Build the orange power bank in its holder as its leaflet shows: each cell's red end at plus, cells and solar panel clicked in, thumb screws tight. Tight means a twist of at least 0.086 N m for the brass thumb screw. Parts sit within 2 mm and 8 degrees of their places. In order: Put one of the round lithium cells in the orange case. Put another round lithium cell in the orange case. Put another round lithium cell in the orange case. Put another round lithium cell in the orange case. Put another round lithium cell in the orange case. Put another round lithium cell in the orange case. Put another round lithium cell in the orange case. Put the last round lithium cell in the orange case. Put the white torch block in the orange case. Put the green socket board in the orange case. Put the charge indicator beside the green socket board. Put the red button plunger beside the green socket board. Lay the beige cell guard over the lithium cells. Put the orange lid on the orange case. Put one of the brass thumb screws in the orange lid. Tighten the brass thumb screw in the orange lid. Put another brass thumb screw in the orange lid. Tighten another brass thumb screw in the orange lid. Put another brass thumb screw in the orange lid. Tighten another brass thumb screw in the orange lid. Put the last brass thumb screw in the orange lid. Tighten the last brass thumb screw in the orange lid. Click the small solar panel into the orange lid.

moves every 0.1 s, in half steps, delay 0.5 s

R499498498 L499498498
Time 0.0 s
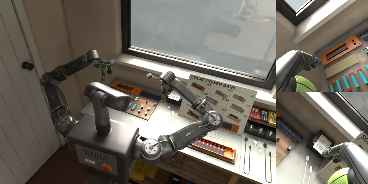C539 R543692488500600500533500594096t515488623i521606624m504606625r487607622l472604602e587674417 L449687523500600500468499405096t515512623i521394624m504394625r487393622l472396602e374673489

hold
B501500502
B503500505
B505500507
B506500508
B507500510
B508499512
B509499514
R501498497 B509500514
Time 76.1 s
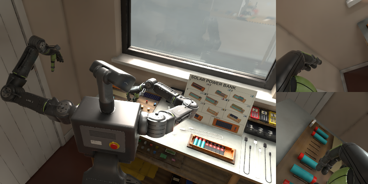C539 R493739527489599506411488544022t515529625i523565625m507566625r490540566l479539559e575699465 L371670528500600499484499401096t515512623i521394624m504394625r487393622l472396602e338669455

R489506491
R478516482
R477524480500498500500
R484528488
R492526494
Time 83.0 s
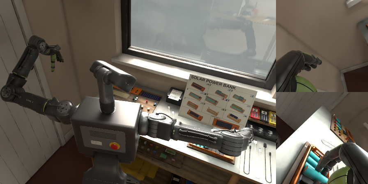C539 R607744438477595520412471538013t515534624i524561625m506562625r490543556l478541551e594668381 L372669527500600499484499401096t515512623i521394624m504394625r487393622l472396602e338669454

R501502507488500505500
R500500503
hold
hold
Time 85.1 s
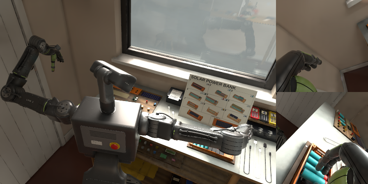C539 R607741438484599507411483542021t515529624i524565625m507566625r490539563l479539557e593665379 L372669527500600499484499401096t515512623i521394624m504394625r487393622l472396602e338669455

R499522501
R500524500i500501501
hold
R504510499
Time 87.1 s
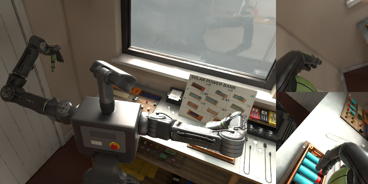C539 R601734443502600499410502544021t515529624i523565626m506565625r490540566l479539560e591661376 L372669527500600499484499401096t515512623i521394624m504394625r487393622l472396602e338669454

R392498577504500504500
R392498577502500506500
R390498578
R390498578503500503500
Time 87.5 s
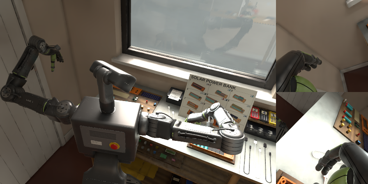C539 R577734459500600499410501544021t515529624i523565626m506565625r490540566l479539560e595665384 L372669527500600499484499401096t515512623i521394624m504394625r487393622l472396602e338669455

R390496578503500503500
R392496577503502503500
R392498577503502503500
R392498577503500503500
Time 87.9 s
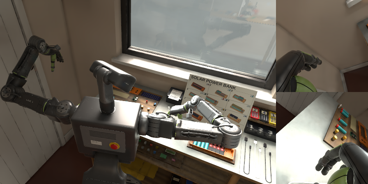C539 R553734476498600501410498543021t515529624i523565626m506565625r490540566l479539560e600676402 L372669527500600499484499401096t515512623i521394624m504394625r487393622l472396602e338669455

R392498577503500503500e453540622
R393498576503500503500e442528618
R393498576503500503500e432524611
R393498576503502503500e423520603
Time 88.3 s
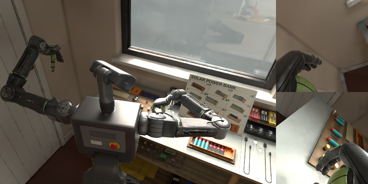C539 R529734493496600502410496544021t515529624i523565626m506565625r490540566l479539560e597691428 L372669527500600499484499401096t515512623i521394624m504394625r487393622l472396602e338669455

R395500575503502503500e414516595
R395500575503500503500e410508585
R395500575503500503500e402504579
R396498576504500504500e398496572
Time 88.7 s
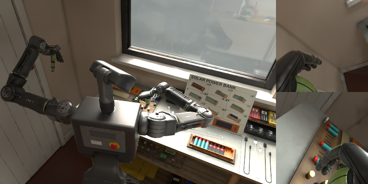C539 R505734510494600503410493543021t515529624i523565626m506565625r490540566l479539560e584698454 L371670528500600499484499401096t515512623i521394624m504394625r487393622l472396602e338669455

R396502576
R404504572503502503500
R413510564503502503500
R439518546
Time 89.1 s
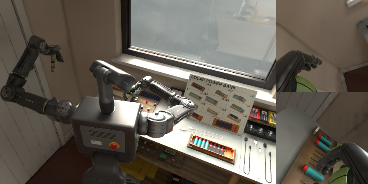C539 R481734527492600504410491543021t515529624i523565626m506565625r490540566l479539560e563700473 L371670528500600499484499401096t515512623i521394624m504394625r487393622l472396602e338669455

R464524529
R488520513
hold
hold
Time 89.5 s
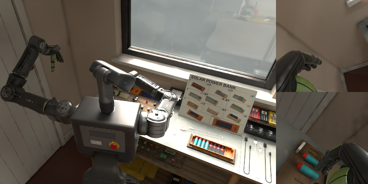C539 R458735542490599505411489544021t515529624i523565626m506565625r490540566l479539560e539699484 L371670528500600499484499401096t515512623i521394624m504394625r487393622l472396602e338669455

R504498499
R500500497
R491506490
R481516482
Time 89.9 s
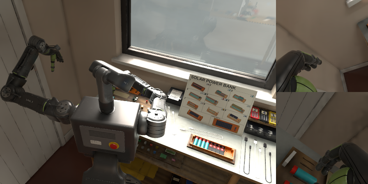C539 R450739548490599505411488544021t515529624i523565626m506565625r490540566l479539560e532700485 L371670528500600499484499401096t515512623i521394624m504394625r487393622l472396602e338669455

R480524483500498500500
R484526485
R493526493
R500522497
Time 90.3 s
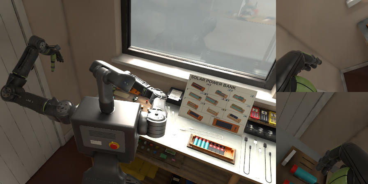C539 R450739548490599506411488544021t515529624i523565626m506565625r490540566l479539560e532700485 L371669528500600499484499401096t515512623i521394624m504394625r487393622l472396602e338669455

R503514497
hold
hold
hold
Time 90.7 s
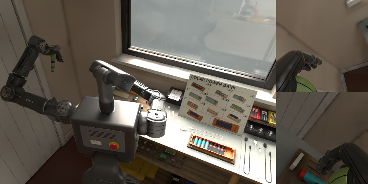C539 R446745545490599505410488543021t515529624i523565626m506565625r490540566l479539560e530704484 L371670527500600499484499401096t515512623i521394624m504394625r487393622l472396602e338669455

hold
hold
R503496497
Rt501499500
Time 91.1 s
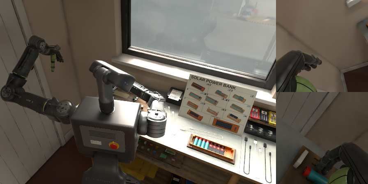C539 R446747545490599505410488543021t515529624i523565626m506565625r490540566l479539560e530705484 L371670528500600499484499401096t515512623i521394624m504394625r487393622l472396602e338669455

R502496496
hold
hold
Rt500505500i500494500m500495500
hold
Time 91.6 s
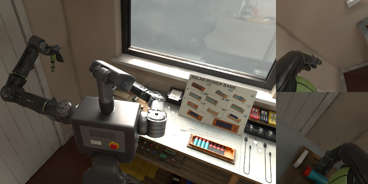C539 R446747545490599505410488543022t515529624i523565626m506565625r490540566l479539560e530705484 L371670528500600499484499401096t515512623i521394624m504394625r487393622l472396602e338669455

Ri500494500m500495500
Rt500501500i500498500m500499500
Rt500506498i499496498m500497498r500500499l500500499
Rt501511497i499494498m500495498r500500497l500500497
Rt501513496i499493497m499494497l501500497
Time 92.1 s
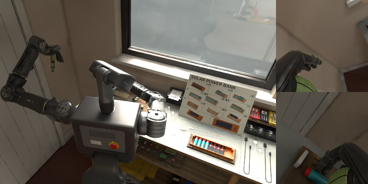C539 R446747544490599505410488543017t516530624i524563626m506563626r490540566l479539560e530705484 L371670528500600499484499401096t515512623i521394624m504394625r487393622l472396602e338669455

Rr500500497
Rt501513496i499492497m499493497r500500497l501501498
Ri499493498m500494498l500500498
Rr500500497l500500498
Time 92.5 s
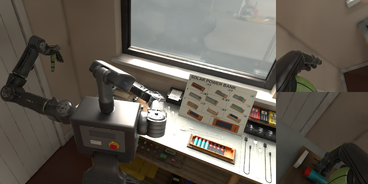C539 R446747544490599506410488543014t515531624i524560626m506561625r490540566l479539559e530705484 L371670528500600499484499401096t515512623i521394624m504394625r487393622l472396602e338669455

R501496499r500500497l500500498
R501482499
R501466499r500501497l500501498
R503452497
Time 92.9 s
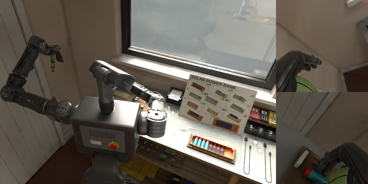C539 R446747544490599505410488543013t515532624i524560625m506560625r490540562l479540556e530705484 L371670528500600499484499401096t515512623i521394624m504394625r487393622l472396602e338669455

R502444496e505468509
R500448497r499501499l500501499
R500460497
R500478497
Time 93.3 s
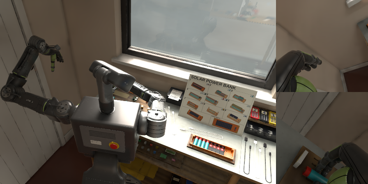C539 R446745545490599506410488543013t515532624i524560625m506560625r490540559l479540553e530703485 L371670528500600499484499401096t515512623i521394624m504394625r487393622l472396602e338669455

Rr500502499
hold
hold
B499496498
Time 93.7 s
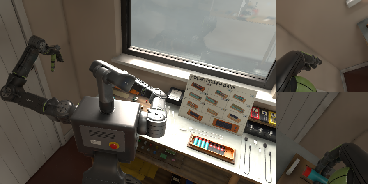C539 R446735545490599506411488543013t515532624i524560625m506560625r490541557l478541552e531698486 L371669527500600499484499401096t515512623i521394624m504394625r487393622l472396602e338669455

B497487492
B494480487
R512496495501500501500 B494481488
B497490494
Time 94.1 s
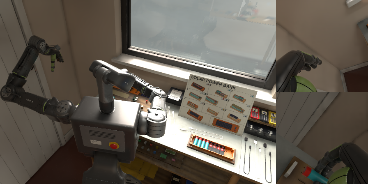C539 R446733545490599506410488543013t515532624i524560625m506560625r490543556l478542551e531697486 L371670528500600499484499401096t515512623i521394624m504394625r487393622l472396602e338669455

hold
hold
hold
hold
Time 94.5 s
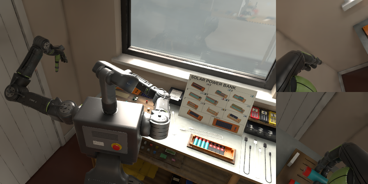C539 R457733542489599506412488546013t515532624i524560625m506560625r490543556l478542551e541697481 L382669527499600499481499402096t515512623i521394624m504394625r487393622l472396602e346669456

hold
hold
hold
hold
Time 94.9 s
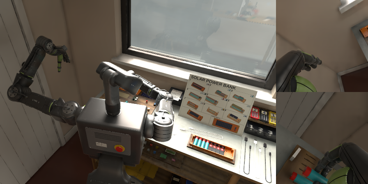C539 R456734542490599506412488546013t515532624i524560625m506560625r490543556l478541551e540697481 L381670528500600499481499402096t515512623i521394624m504394625r487393622l472396602e346669455

hold
B500498500
B497489500
B494476500
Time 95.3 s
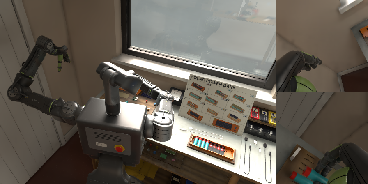C539 R457733542489599506412488546013t515532624i524560625m506560625r490543556l478541551e541697481 L382669527500600499481499402096t515512623i521394624m504394625r487393622l472396602e346669455

B492466500
B492467501
B494477501
hold
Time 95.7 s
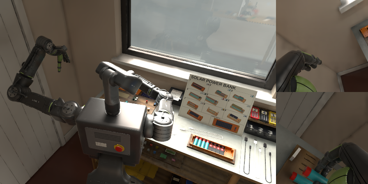C539 R458734541490599506412488546013t515532624i524560625m506560625r490543556l478542551e542697480 L382670527500600499481499402096t515512623i521394624m504394625r487393622l472396602e348669455

hold
hold
hold
hold
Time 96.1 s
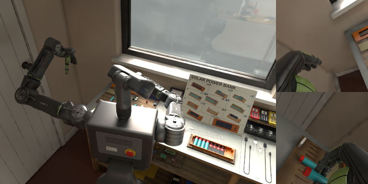C539 R473733534489599507412487546013t515532624i524560625m506560625r490543556l478541551e555697474 L398668519499600500481499402096t515512623i521394624m504394625r487393622l472396602e360669449

hold
hold
hold
hold
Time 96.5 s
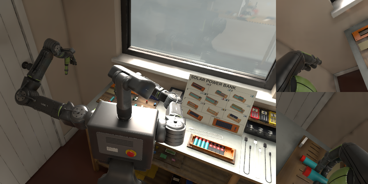C539 R469734536490599506412488545013t515532624i524560625m506560625r490543556l478541551e554697475 L394670521500600499481499402096t515512623i521394624m504394625r487393622l472396602e360669448

hold
R522496482499512499500
R545496466499526499500
R568498450496540498500
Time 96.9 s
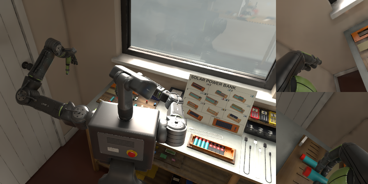C539 R471733535490599506412488546013t515532624i524560625m506560625r490543556l478541551e554697474 L396669520500600499481499402096t515512623i521394624m504394625r487393622l472396602e360669449

R584498437494552497500
R595500429492560497500
R600500425492566497500
R603498425490566498500
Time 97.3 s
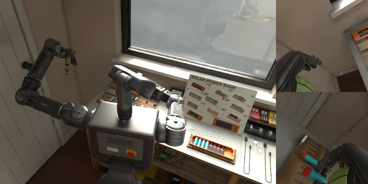C539 R475733532491599507416489554013t515532624i524560625m506560625r490543556l478541551e560698473 L395670521500600499481499402096t515512623i521394624m504394625r487393622l472396602e360669449

R604498424490566498500
R604500424490566498500e555502456
R606502425489566500500e549498456
R604500427489566500500e548500455
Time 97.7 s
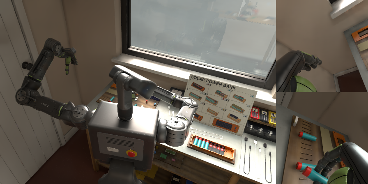C539 R495733518496600506447493584013t515532624i524560625m506560625r490543556l478541551e579700465 L395669520500600499481499402096t515512623i521394624m504394625r487393622l472396602e360669449

R606500425490566501500e544502450
R606502425489566502500e544502445
R606502425490566504500e548484441
R607500424491568503500e558454437
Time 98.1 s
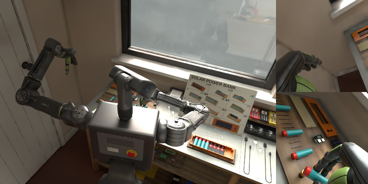C539 R517733502497600502494498600013t515532624i524560625m506560625r490543556l478542551e593701454 L395670520500600499481499402096t515512623i521394624m504394625r487393622l472396602e360669449

R603500428491564503500e559442431
R572500451493544504500e537462446
R530500480496520501500e513486479
hold
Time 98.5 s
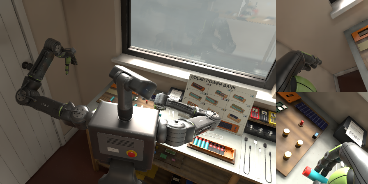C539 R540733486493600498542504591013t515532624i524560625m506560625r490543556l478541551e604700441 L395670520500600499481499402096t515512623i521394624m504394625r487393622l472396602e360669449

hold
hold
hold
hold
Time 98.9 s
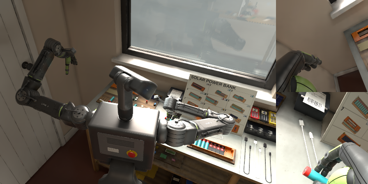C539 R555733476490599498569508572013t515532624i524560625m506560625r490543556l478542551e612692431 L395669520500600499481499402096t515512623i521394624m504394625r487393622l472396602e360669449

hold
R501494499 L501492499
R501480499e501482499 L501480499e500482500
R501464499e501464499 L501462499e499464499
R501452499e500454500 L503450497e500454500
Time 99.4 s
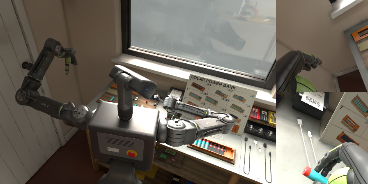C539 R555733476491600497569508572013t515532624i524560625m506560625r490543556l478542551e612692431 L395669520500600499481499402096t515512623i521394624m504394625r487393622l472396602e360669448

R501450499e500454500 L503450497e501456504
R501452499e500456500 L501452499e501456501
R501464499e500460497 L501462499e499458496
R500482497 L501480499e499476496
hold
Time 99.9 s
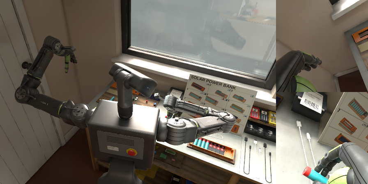C539 R555728476491600497569508572013t515532624i524560625m506560625r490543556l478541551e612686431 L395664520500600499481499402096t515512623i521394624m504394625r487393622l472396602e360662449

hold
R501496499
hold
hold
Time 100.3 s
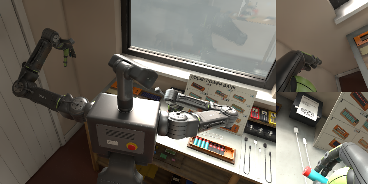C539 R555719476491600497569508572013t515532624i524560625m506560625r490543556l478542551e612678431 L395655520500600499481499402096t515512623i521394624m504394625r487393622l472396602e360654448

B501505499
Rt502513496i498492498m500493497 B503515498
B505527497
B507539496
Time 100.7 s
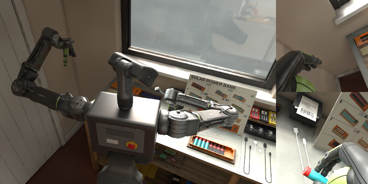C539 R555719476491600497569508572013t515532624i524560625m506560625r490543556l478541551e612678431 L395655521500600499481499402096t515512623i521394624m504394625r487393622l472396602e360655449

B509548494
B510553493
B510554494
B510553494
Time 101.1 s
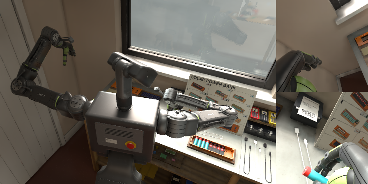C539 R551719477490599498569508571013t516532624i523560626m507560625r490543556l478542551e607678433 L392654523499600499480499402096t515512623i521394624m504394625r487393622l472396602e354655452

B509549494
B508542495
B506532496
B504521497
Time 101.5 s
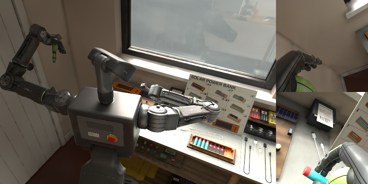C539 R530719485491600497571508570013t516532624i523560626m507560625r490543556l478542551e586678439 L371656534500600499479499402096t515512623i521394624m504394625r487393622l472396602e335655462

B502509499
hold
hold
hold
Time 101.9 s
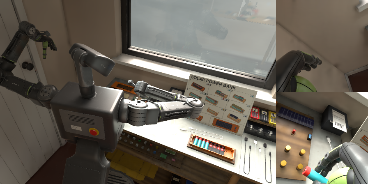C539 R513719492491600497572508569013t516532624i523560626m507560625r490543556l478541551e570678444 L356656543500600499477499403096t515512623i521394624m504394625r487393622l472396602e318654472

hold
hold
hold
hold
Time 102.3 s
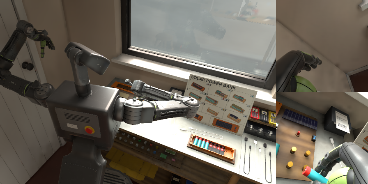C539 R513719492491600498572508569013t516532624i523560626m507560625r490543556l478541551e568678445 L356655543499600499477499403096t515512623i521394624m504394625r487393622l472396602e316654474

hold
R525502491499508501500
R552504484499516501500
R580506472500524503500
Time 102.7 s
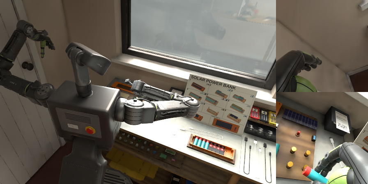C539 R512719493491600498572508569013t516532624i523560626m507560625r490543556l478541551e567678446 L354655544500600499477499403096t515512623i521394624m504394625r487393622l472396602e316655473

R603508464500532503500
R617510455499536504500
R620510452499538504500
R620510449499538504500
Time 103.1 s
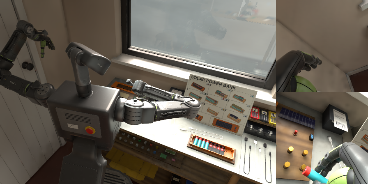C539 R517720491490599497576509565013t516532624i523560626m507560625r490543556l478541551e570677440 L354655544500600499477499403096t515512623i521394624m504394625r487393622l472396602e316655473

R618510448499538504500
R617510441500540503500
R614510435501540504500
R611510429501538504500e472460425
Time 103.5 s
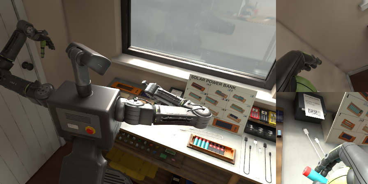C539 R541722483487599500590512543013t516532624i523560626m507560625r490543556l478542551e575668414 L355655543500600499477499403096t515512623i521394624m504394625r487393622l472396602e316655473

R609512425500538503500
R605512421500540503500
R605512415501540504500
R599510413501538504500
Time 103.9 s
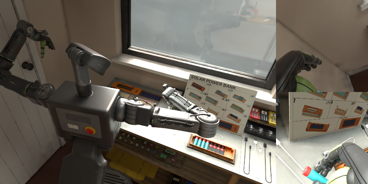C539 R566725470484599504598516515013t516532624i523560626m507560625r490543556l478542551e571656393 L355655543500600499477499403096t515512623i521394624m504394625r487393622l472396602e316655473

R594514413500538503500
R580530424501532501500e491500486
R564544440501526501500
R542546460501518501500
